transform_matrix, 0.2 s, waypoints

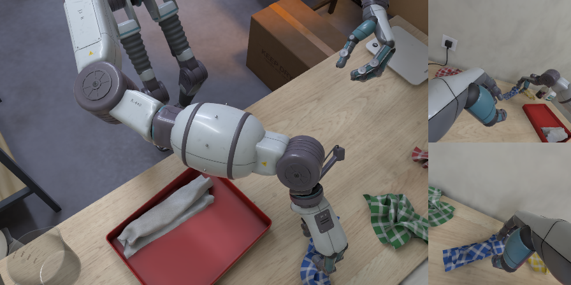R 1018 -154 940, -1 0 -100, 98 -19 -1, 39, tips 21 28 153, 30 88 155, 6 88 154. L 748 178 1070, 6 -86 -51, -100 -7 0, 24, tips 22 -36 153, 30 -80 154, 6 -80 154. Base. Camera 1067 -472 1790, -41 29 -87, 58 81 0
right matrix: 0.191 0.982 -0.006 1.018 0.982 -0.191 0.002 -0.154 0.001 -0.006 -1.000 0.940; gripper: 0.039; thumb: 0.021 0.028 0.153; index: 0.030 0.088 0.155; middle: 0.006 0.088 0.154
left matrix: 0.034 -0.998 0.058 0.748 -0.505 -0.067 -0.861 0.178 0.863 0.000 -0.506 1.070; gripper: 0.024; thumb: 0.022 -0.036 0.153; index: 0.030 -0.080 0.154; middle: 0.006 -0.080 0.154
base: 0.000 0.000 0.000

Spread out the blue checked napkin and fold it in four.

right matrix: 0.204 0.979 0.001 1.027 0.979 -0.204 0.000 -0.141 0.000 0.001 -1.000 0.932; thumb: 0.022 0.029 0.153; index: 0.030 0.087 0.155; middle: 0.006 0.087 0.154
left matrix: 0.033 -0.997 0.067 0.752 -0.423 -0.075 -0.903 0.200 0.906 0.002 -0.424 1.073; thumb: 0.021 -0.036 0.154; index: 0.030 -0.080 0.155
